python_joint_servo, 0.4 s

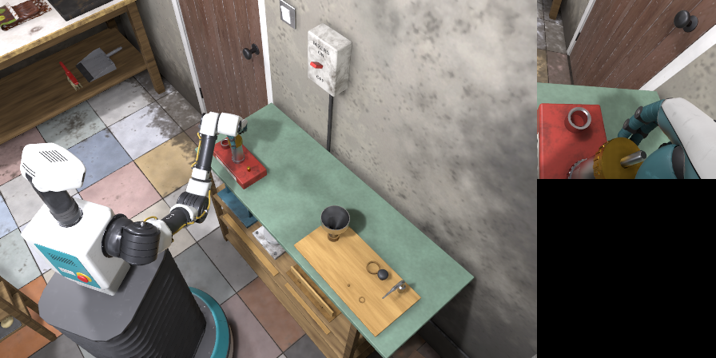R joints 48 -1 85 10 -95 -13, 632 -190 168, 0 1 -100, 95 30 0, 51, tips 15 11 124, 24 77 125, 7 78 125, -10 43 56, -22 42 51. Torso joints 337. Base. Camera -395 -786 1496, 54 25 -81, 33 -94 -7
arm.servo_j([0.845, -0.018, 1.481, 0.168, -1.659, -0.221])
arm.gripper.move(0.051)
arm.move_thumb(0.015, 0.011, 0.124)
arm.move_index(0.024, 0.077, 0.125)
arm.move_middle(0.007, 0.078, 0.125)
arm.move_ring(-0.010, 0.043, 0.056)
arm.move_little(-0.022, 0.042, 0.051)
torso.move(0.337)
base.move(0.000, 0.000, 0.000)

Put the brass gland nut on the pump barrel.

arm.servo_j([0.833, -0.186, 1.397, -0.414, -1.589, 0.365])
arm.gripper.move(0.036)
arm.move_thumb(0.016, 0.028, 0.123)
arm.move_index(0.023, 0.069, 0.125)
arm.move_middle(0.007, 0.070, 0.123)
arm.move_little(-0.022, 0.041, 0.051)
